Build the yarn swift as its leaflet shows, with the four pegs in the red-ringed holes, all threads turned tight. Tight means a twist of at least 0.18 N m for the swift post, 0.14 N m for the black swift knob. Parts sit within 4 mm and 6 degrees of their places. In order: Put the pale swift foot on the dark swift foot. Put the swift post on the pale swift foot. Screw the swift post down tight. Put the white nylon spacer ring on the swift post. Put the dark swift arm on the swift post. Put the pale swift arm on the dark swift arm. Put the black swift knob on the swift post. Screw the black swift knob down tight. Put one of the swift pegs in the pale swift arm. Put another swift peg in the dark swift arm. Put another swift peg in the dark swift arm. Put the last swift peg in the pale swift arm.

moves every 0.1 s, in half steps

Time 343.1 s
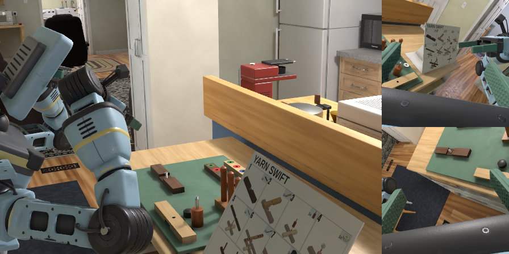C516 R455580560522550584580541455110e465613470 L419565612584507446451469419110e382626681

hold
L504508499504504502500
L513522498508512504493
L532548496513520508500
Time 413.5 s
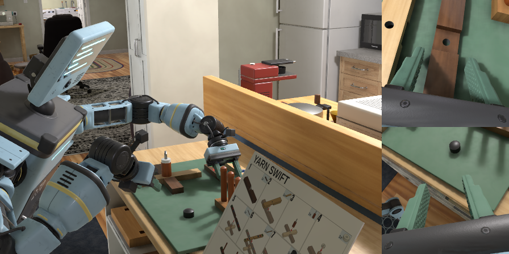C516 R471628559530565570592500460044e406631474 L531661643528566430407499463054e450618722

L500514500
hold
hold
L500500500500500500460
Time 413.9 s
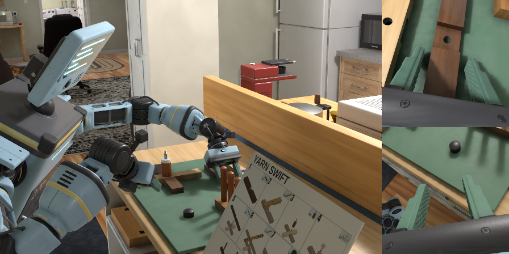C516 R471628559530564570592500460044e406631474 L531662643528566430407499462054e450619722

L500500500500500500460
L500500500500500500460
L500500500500500500462
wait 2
L500486500
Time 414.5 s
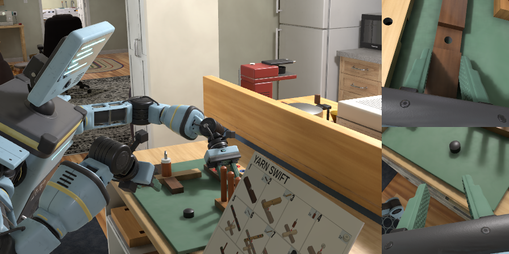C516 R471628559530564570592500460044e406631474 L531662644528566430407499462036e450619722

L498468501
L494438512
L483418525
L469402538
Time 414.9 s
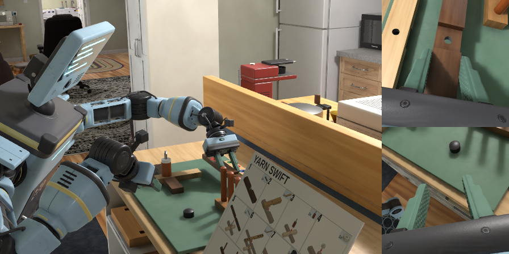C516 R471628559530564570592500460044e406631474 L529650646528566430407499462036e448613725

Re499500498 L454400549e456454548
L441406554e445460553
L426418555e436472558
L413436554498502501500e424484562
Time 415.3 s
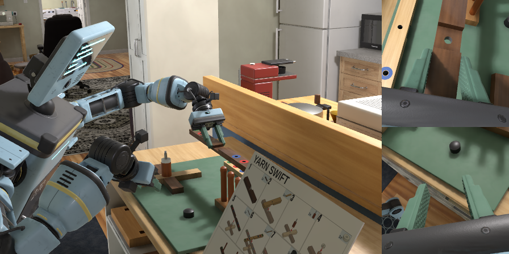C516 R471628559530564570592500460044e406631474 L516630658528566430407500462036e436605737

L401454554
L393480550498502501500
L389502542
L398524531498502501500
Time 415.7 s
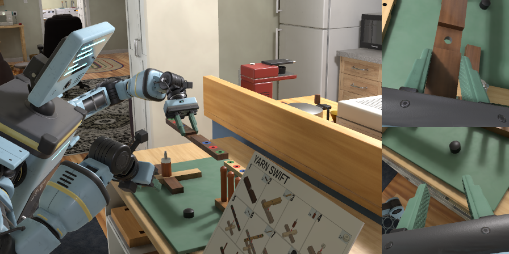C516 R471628559530564570592500460044e406631474 L493625669528566430407500463036e416607750

L413536520498504501500
L440536510
L470528503
L488518501
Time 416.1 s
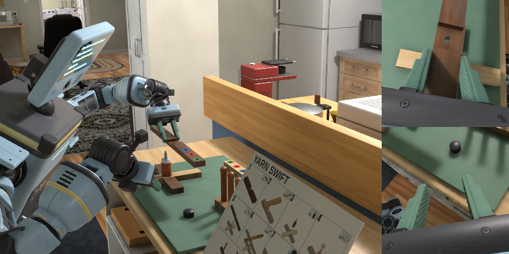C516 R471628559530564570592500460044e406631474 L480632672526566430407500465036e404611755

hold
hold
hold
L499498498
L496500498
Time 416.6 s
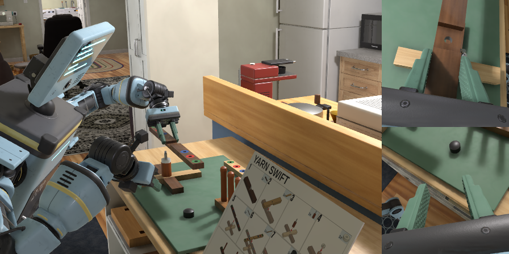C516 R471628559530565570592500460044e406631474 L479633672526566430406499465036e404611755

L493500498
L492500499
L490500497
L489502496
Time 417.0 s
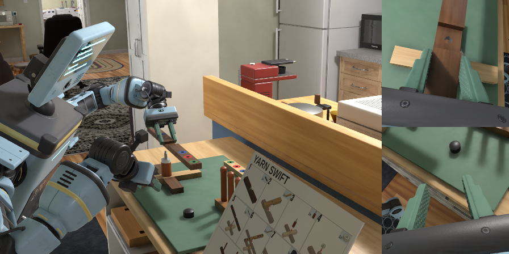C516 R471628559530564570592500460044e406631474 L477633671526566430406500465036e402612755

L489502496
L489500496497502500500
L488500497
L489502498
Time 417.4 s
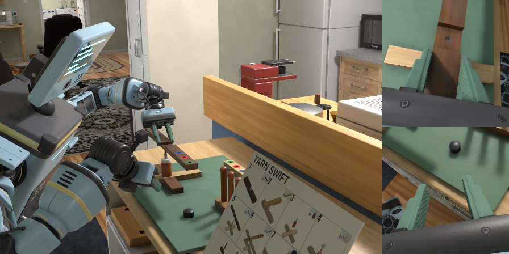C516 R471628559530564570592500460044e406631474 L475634671526565429406499465036e401612756

L490502497
L489500496
L490502497
L493506498
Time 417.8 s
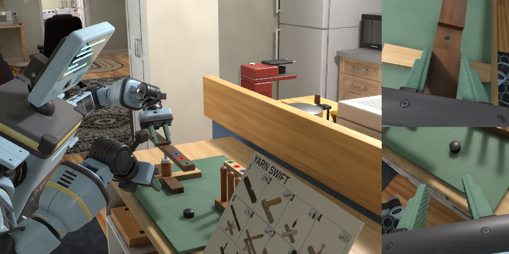C516 R471628559530564570592500460044e406631474 L473635670526565429406499465036e399613756

L497508500
L498508501
L500510500
L499510498
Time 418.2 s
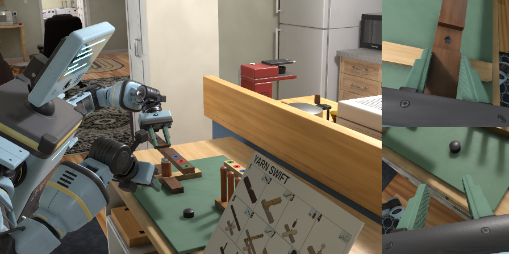C516 R471628559530565570592500460044e406631474 L473637670526565429406499465036e399613756

L499510498
L498510501
L498510501
L500510500
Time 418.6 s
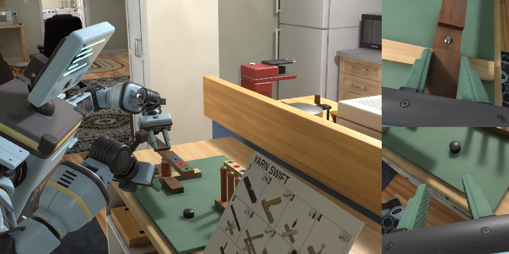C516 R471628559530565570592500460044e406631474 L473639670526565429406499465036e398613756

L500510500500502500500
L500510500
L499510498500500500500
L499510498
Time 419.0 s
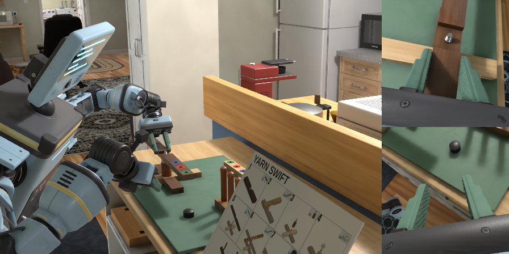C516 R471628559530565570592500460044e406631474 L473642670526566429406500466036e398614756

L498510501
L498508501
hold
hold
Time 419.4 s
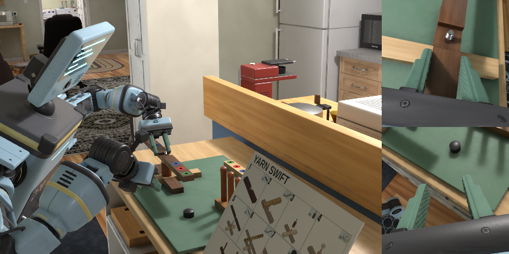C516 R471628559530564570592500460044e406631474 L473643670526565429406500466036e398614756

L499504498501500502514
hold
L502500499
hold
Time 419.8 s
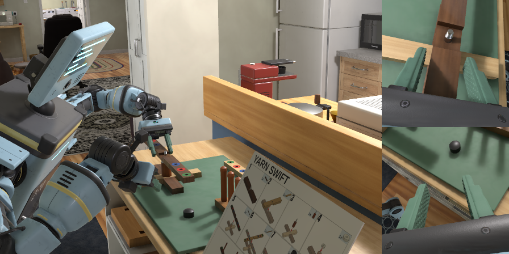C516 R471628559530565570592500460044e406631474 L473643670525566429406499466050e398614756

hold
hold
L498484504
L499470508
L506464508503500500500
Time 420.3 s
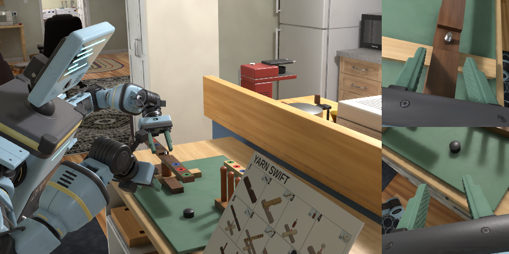C516 R471628559530564570592500460044e406631474 L472640671525566429406499466050e398614756

L518464507507500502500
L548466504511500504500e554476485
L580468500514500505503e583466471
L607476493516498505500e605460457
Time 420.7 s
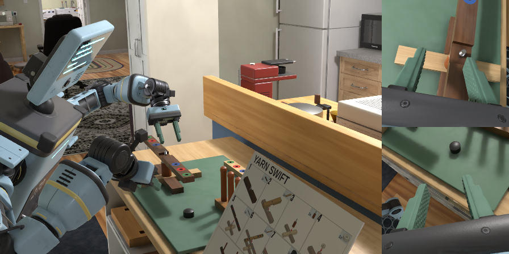C516 R471628559530564570592500460044e406630474 L482632671523571434406499466053e409609753

L622486487518498507500e616462441
L628496482519498506500e613468431
L626512479518498504500e608474420
L624526473516498505500e602482409
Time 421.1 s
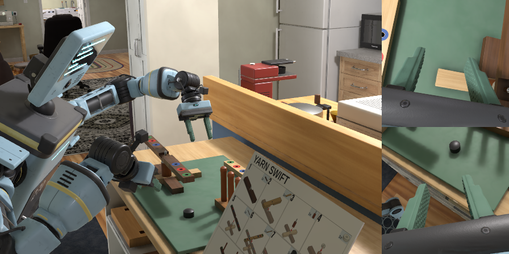C516 R471628559530565570592500460044e406631474 L509631667520580444406499465053e434602738

L621538468516498505500e598488397
L609546466517498502500e587504396
L599552466516496501500e573510394
Re499496498 L583554471514496502500
